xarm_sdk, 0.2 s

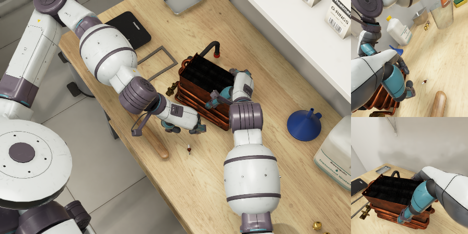R 768 -21 161, -16 54 -83, 95 32 3, 117, tips 24 -10 153, 32 130 153, 6 125 155. L 602 -48 108, 11 2 -99, -76 65 -7, 12, tips 24 -35 133, 26 -81 135, 8 -54 93. Camera 265 -552 1464, 23 37 -90, 82 -57 -3
right.set_servo_cartesian([768.3, -20.9, 161.3, 177.9, -34.2, 110.1])
right.set_gripper_position(833)
right.move_thumb(24.3, -9.6, 153.2)
right.move_index(32.1, 130.3, 153.4)
right.move_middle(6.0, 124.6, 155.0)
left.set_servo_cartesian([602.1, -48.0, 108.4, -176.1, 5.1, -130.1])
left.set_gripper_position(88)
left.move_thumb(24.2, -34.6, 133.3)
left.move_index(26.0, -80.5, 134.8)
left.move_middle(8.5, -54.1, 92.6)

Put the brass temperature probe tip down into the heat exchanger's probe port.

right.set_servo_cartesian([769.3, -21.7, 157.6, 178.6, -34.5, 109.7])
right.set_gripper_position(726)
right.move_thumb(23.0, 3.5, 156.1)
right.move_index(29.8, 120.5, 156.3)
right.move_middle(6.2, 122.8, 155.5)
left.set_servo_cartesian([606.1, -58.5, 87.6, -178.9, 1.9, -124.5])
left.set_gripper_position(76)
left.move_thumb(24.3, -35.8, 133.2)
left.move_index(25.9, -80.8, 134.8)
left.move_middle(8.5, -54.2, 92.5)
